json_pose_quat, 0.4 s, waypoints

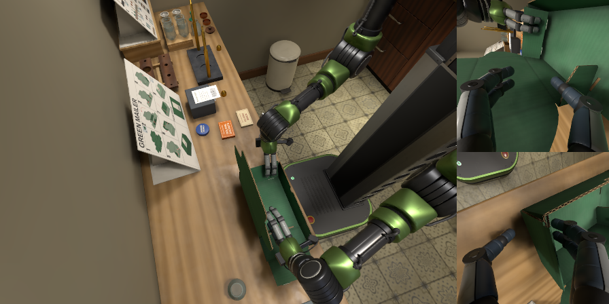R 419 -25 815, 5 44 -90, 19 88 44, 59, tips 0 -38 145, 12 37 146, -12 39 147. L 493 177 893, 15 -92 -37, -5 36 -93, 59, tips 0 39 146, 12 -38 147, -12 -38 147. Base. Camera 629 297 1619, -9 -47 -88, -97 25 -4
{"right": {"position": [0.419, -0.025, 0.815], "rotation": [0.005, 0.098, 0.969, 0.226], "gripper": 0.059, "thumb": [0.000, -0.038, 0.145], "index": [0.012, 0.037, 0.146], "middle": [-0.012, 0.039, 0.147]}, "left": {"position": [0.493, 0.177, 0.893], "rotation": [0.047, -0.063, 0.825, -0.560], "gripper": 0.059, "thumb": [0.000, 0.039, 0.146], "index": [0.012, -0.038, 0.147], "middle": [-0.012, -0.038, 0.147]}, "base": [0.000, 0.000, 0.000]}

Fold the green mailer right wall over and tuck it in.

{"right": {"position": [0.420, -0.026, 0.816], "rotation": [0.005, 0.071, 0.980, 0.185], "gripper": 0.042, "thumb": [0.000, -0.027, 0.143], "index": [0.012, 0.028, 0.145], "middle": [-0.012, 0.030, 0.145]}, "left": {"position": [0.492, 0.176, 0.886], "rotation": [0.044, -0.065, 0.821, -0.566], "gripper": 0.083, "thumb": [0.000, 0.063, 0.144]}, "base": [0.000, 0.000, -0.001]}
